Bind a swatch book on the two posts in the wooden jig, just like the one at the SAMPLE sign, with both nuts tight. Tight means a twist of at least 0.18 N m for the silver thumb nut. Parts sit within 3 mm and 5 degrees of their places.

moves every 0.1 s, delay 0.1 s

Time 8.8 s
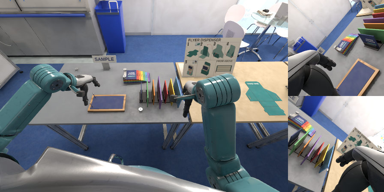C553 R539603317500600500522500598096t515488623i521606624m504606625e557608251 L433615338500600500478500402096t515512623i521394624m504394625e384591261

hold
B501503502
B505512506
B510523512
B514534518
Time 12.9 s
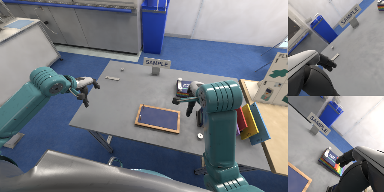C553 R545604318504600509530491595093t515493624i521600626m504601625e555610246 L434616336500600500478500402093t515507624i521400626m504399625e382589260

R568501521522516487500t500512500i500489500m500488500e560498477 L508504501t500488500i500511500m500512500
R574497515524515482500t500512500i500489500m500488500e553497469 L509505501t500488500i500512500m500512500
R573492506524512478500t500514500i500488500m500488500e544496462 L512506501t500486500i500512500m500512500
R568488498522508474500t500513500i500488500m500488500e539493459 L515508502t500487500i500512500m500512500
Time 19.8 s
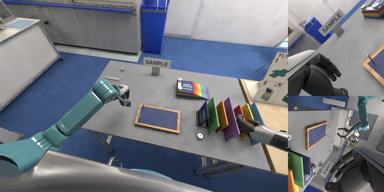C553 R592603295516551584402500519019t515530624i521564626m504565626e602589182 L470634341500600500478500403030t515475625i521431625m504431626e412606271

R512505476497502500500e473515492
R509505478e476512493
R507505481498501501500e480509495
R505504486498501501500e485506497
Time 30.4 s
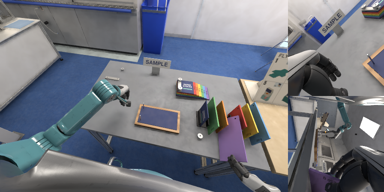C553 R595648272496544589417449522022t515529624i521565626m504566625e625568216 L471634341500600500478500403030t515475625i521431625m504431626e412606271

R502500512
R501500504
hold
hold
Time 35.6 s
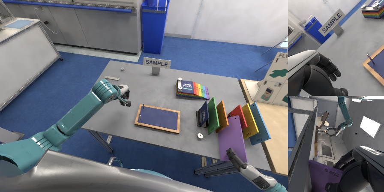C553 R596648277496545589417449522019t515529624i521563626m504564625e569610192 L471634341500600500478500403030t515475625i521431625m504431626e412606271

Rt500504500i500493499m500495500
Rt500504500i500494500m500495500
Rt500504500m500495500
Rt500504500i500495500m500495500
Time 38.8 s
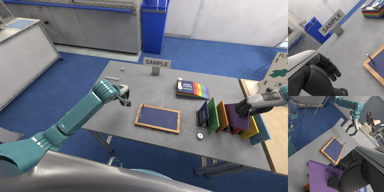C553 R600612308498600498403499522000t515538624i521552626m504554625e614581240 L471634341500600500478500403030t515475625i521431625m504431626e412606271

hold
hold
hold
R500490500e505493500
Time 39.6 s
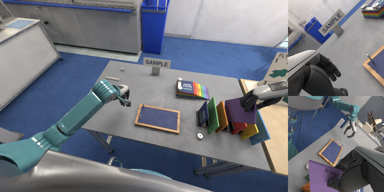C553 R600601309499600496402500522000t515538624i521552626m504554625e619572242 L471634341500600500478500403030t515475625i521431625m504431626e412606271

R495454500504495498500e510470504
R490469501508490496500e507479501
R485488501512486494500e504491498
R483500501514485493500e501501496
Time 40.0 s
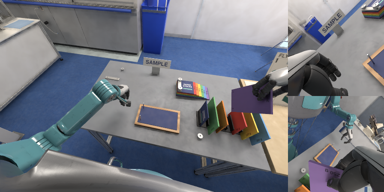C553 R598583310503600502401503515000t515538624i521552626m504553625e623561244 L471634341500600500478500403030t515475625i521431625m504431626e412606271

R483504501514485493500
R483505501514484493500
R483506501514484493500
R483506501515484492500
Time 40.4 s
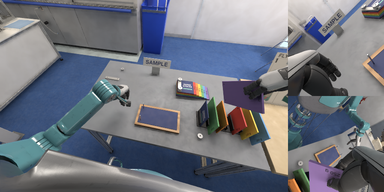C553 R591585311511596524401512493000t515538624i521552626m504554625e623562242 L470634341500600500478500403030t515475625i521431625m504431626e412606271

R484506500515484492500
R484505500514484493500
R484506501514484493500
R484506502514484493500
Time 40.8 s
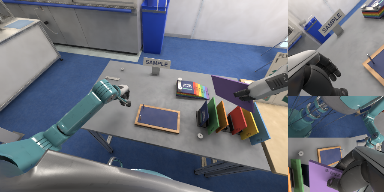C553 R584587312513588547407527475000t515538624i521552626m504554625e623564239 L471634341500600500478500403030t515475625i521431625m504431626e412606271

R484507501514484493500
R484508501514484493500
R484509501514484492500e497511495
R484509501514484492500
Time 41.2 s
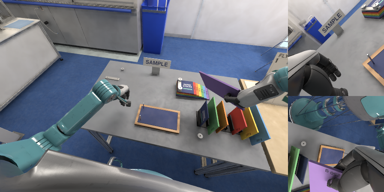C553 R577589314508575566419543461000t515537624i521552626m504554625e623566237 L471634341500600500478500403030t515475625i521431625m504431626e412606271

R483510502514484493500
R484511502514484493500
R483513502514484493500
R483514502514484493500
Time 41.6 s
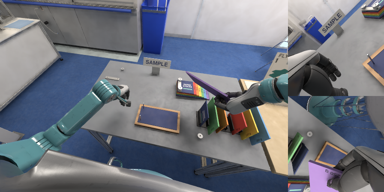C553 R570593315499559581435561455000t515537624i521552626m504554625e622571235 L471634341500600500478500403030t515475625i521431625m504431626e412606271

R483514503514484493500
R483515503514484493500
R483516503515484492500
R483517503515484492500
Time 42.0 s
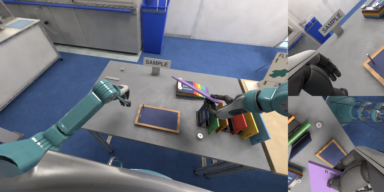C553 R562599317484543589453576455000t515537624i521552626m504554625e621575232 L471634341500600500478500403030t515475625i521431625m504431626e412606271

R483518503514484493500
R483519504514484493500
R483520504514485493500
R482520504514485493500t506527488
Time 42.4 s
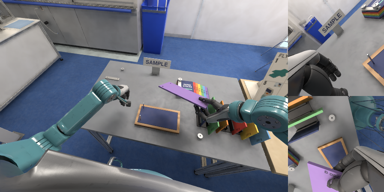C553 R554606319466526590472589464000t515537624i521551626m504554625e619579230 L471634341500600500478500403030t515475625i521431625m504431626e412606271

R482520504514484493500
R482520505514484492500
R483520505514484492500
R483519505514484493500
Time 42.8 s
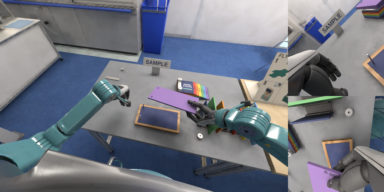C553 R546614320448513584489597479000t515537624i521551626m504554625e615584229 L471634341500600500478500403030t515475625i521431625m504431626e412606271

R483519505513485493500
R484521504510489495500
R485523504507493497500
R488522503504496498500
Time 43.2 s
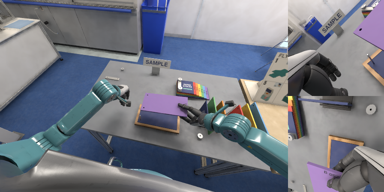C553 R538622322432504573502600496000t515537624i521551626m504553625e612588231 L471634341500600500478500403030t515475625i521431625m504431626e412606271

R491518502
R495511501
R498504500
hold
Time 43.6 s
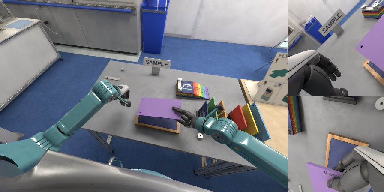C553 R534630323430503571504600500000t515537624i521551626m504554625e608592232 L471634341500600500478500403030t515475625i521431625m504431626e412606271

hold
hold
R500505500499501501500
R500510499498501501500
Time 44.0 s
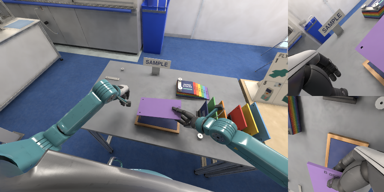C553 R534630323430503571504600499000t515537624i521551626m504553625e608592232 L471634341500600500478500403030t515475625i521431625m504431626e412606271

R500513499498501501500
R501513499498501501500
R500510499498501501500e499501502
R500507500t507527488
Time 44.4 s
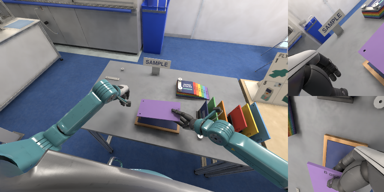C553 R534635323431504572503600497000t515537624i521551626m504553625e607593232 L471634341500600500478500403030t515475625i521431625m504431626e412606271

R500505501
R500505500
R500505499
R500506500
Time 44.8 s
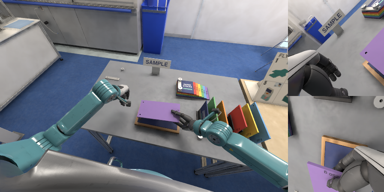C553 R534637323431505572502600496000t515537624i521551626m504553625e606594232 L471634341500600500478500403030t515475625i521431625m504431626e412606271

R500508500
R500508500
R500508500
R500508500
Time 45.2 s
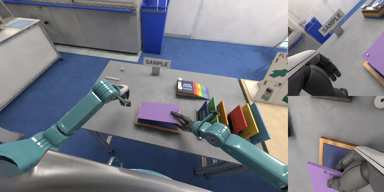C553 R534641323431505572502600496000t515537624i521551626m504553625e605594232 L471634341500600500478500403030t515475625i521431625m504431626e412606271

R500509500
R500509500
R500508500
R500507500
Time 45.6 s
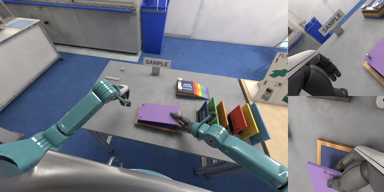C553 R534644323431505572502600496000t515537624i521551626m504553625e604595233 L471634341500600500478500403030t515475625i521431625m504431626e412606271

R500504500
hold
hold
R500501500493500493500t505521492i499486494m500494498
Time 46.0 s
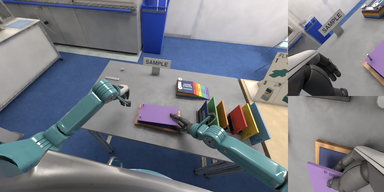C553 R534646323431505572502600496000t515537624i521551626m504553625e604596233 L471634341500600500478500403030t515475625i521431625m504431626e412606271

R499503501485500486500t502507498i500495498m500498499
R499503502480500481500t500499500i500501500m500501500
R501504502479500480500t500499500i499501500
R509503500484500484500t500498500i499502500m500502500
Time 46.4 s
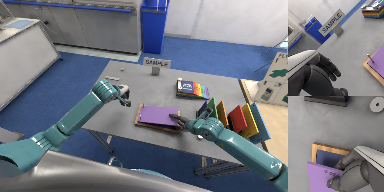C553 R534648323434529569519596478002t515536624i522552626m504555625e601596239 L471634341500600500478500403030t515475625i521431625m504431626e412606271

R517503498491500491500t500498499i499502499m500502499e504490513
R523503496496500496500t500496499i500506499m500504499
R525503495498500499500t500498500m500502500
R522500490499502502500t500494500i500512499m500507500
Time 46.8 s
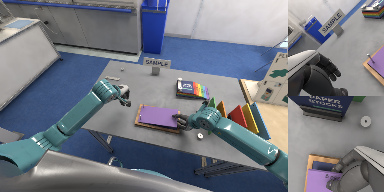C553 R540650322440549563533587463008t515533624i521556625m504558625e602592245 L471634341500600500478500403030t515475625i521431625m504431626e412606271

R519497483498506506500t500497500i500507500
R514492472497513511500t500498500m500507500
R511487461495518516500i500500501m500502501
R514486458494522519500
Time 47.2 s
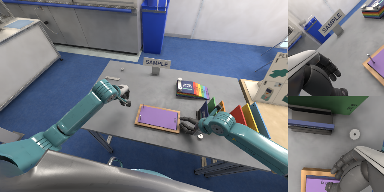C553 R548649315442547567522588458020t515529624i521565625m504564625e609589236 L471634341500600500478500403030t515475625i521431625m504431626e412606271

R520488462493523520500m500499500
R533494472493523521500
R544498480493523521500
R550500484493524521500
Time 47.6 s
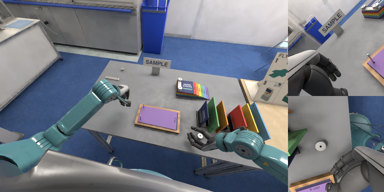C553 R558644300455539580481584449020t515529624i521565626m504564625e619581218 L471634341500600500478500403030t515475625i521431625m504431626e412606271

R551500485494524521500
R552500486494524520500e507478474
R553500486493524520500e501487472
R551500485493524521500e498492474
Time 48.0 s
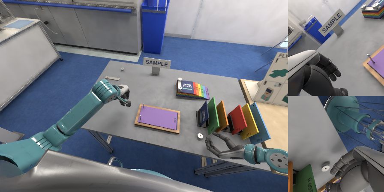C553 R580644294474536590441567456020t515529624i521564626m504564625e625567207 L471634341500600500478500403030t515475625i521431625m504431626e412606271

R551499487494524521500e496496477
R550499487494524521500
R551499487494525521500
R551499487494525521500
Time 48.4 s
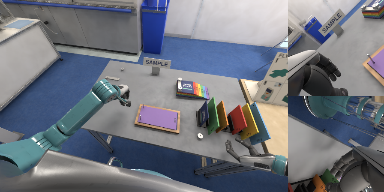C553 R603644288495541591412541476020t515529624i521564626m504564625e624565197 L471634341500600500478500403030t515475625i521431625m504431626e412606271

R550499487494524521500
R544499490494522519500
R536499494495519516500
R524500499496514511500
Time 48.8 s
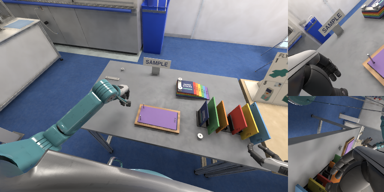C553 R624643282512550586401512507020t515529624i521564626m504564625e622566193 L470634341500600500478500403030t515475625i521431625m504431626e412606271

R514500502497509507500
R505500502499505504500
R501500501
hold
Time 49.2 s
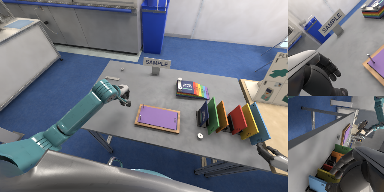C553 R632643282518556581402500521020t515529624i521564626m504564625e622567194 L470634341500600500478500403030t515475625i521431625m504431626e412606271

hold
R501501506i500499500
R502502512t501507498i500495498m500498499
R504503518t500501500i500498500m500498500
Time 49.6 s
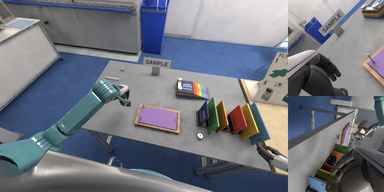C553 R632644283518555581402500522020t515529624i521564626m504564625e622568195 L471634341500600500478500403030t515475625i521431625m504431626e412606271

R505504521t501505499i500496499
R504504519t501511497i500493498m500496499
R503503514t500499501i500499500m500498500
R501501507t499500501i500499501m500496500
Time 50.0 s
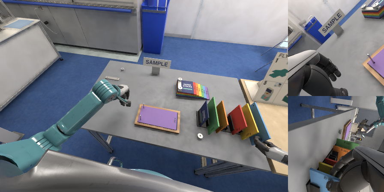C553 R634645291518555581402500522010t516535623i521559624m504562625e621572201 L471634341500600500478500403030t515475625i521431625m504431626e412606271

Rt499492502i500505502m500497501
R500500500m500496501
Rm500495500
Rt500499500m500495500
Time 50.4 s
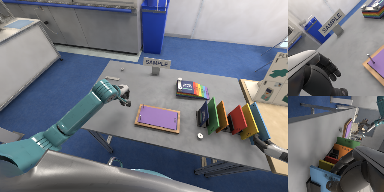C553 R634645292518555581402500522013t515532624i521561626m504558625e621573202 L471634341500600500478500403030t515475625i521431625m504431626e412606271

Rm500494500
Rt501507499i500495499m500498499
Rt502517495i499488496m500496497
Rt503525490i499483493m501494495
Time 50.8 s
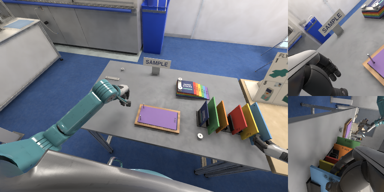C553 R634645292518555581402500522010t515531624i521562626m504553626e621573202 L471634341500600500478500403030t515475625i521431625m504431626e412606271

Rt502522491i499486494m501493496
Rt502520492m501490495
R500499500499500500500i500489496
R500493500496501501500t502520492
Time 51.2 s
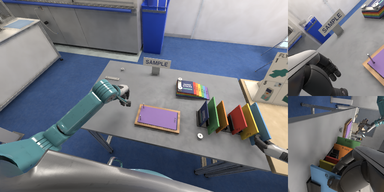C553 R634646292518555581402500522001t516538623i520554623m505554625e621573202 L471634341500600500478500403030t515475625i521431625m504431626e412606271

R500486501491501502500t502521491i500488495m500489495
R500476502485500503500
R500467503480499505500
R500463503477499506500
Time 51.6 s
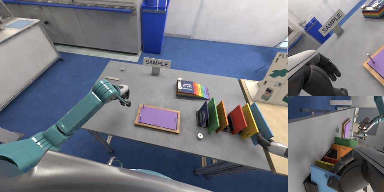C553 R634640293517566574402500522000t516538623i522553623m504553625e625564203 L470634341500600500478500403030t515475625i521431625m504431626e412606271

R500463503475500506500
R501465503474500506500
R502468503474501506500
R502473503474501506500
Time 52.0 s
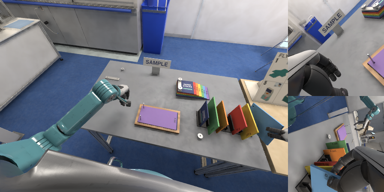C553 R634626293510588546402500521000t516538623i522553623m503553625e629553209 L471634341500600500478500403030t515475625i521431625m504431626e412606271

R501476504474501506500
R501475505474500505500
R500470504476500505500
R499458503484500504500
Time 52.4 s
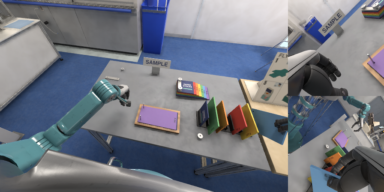C553 R635615293503599511402500522000t516538623i522553623m503553625e628560224 L470634341500600500478500403030t515475625i521431625m504431626e412606271

R498447502493500502500
R498441500
R496444500502498499500
R487459503507492496500
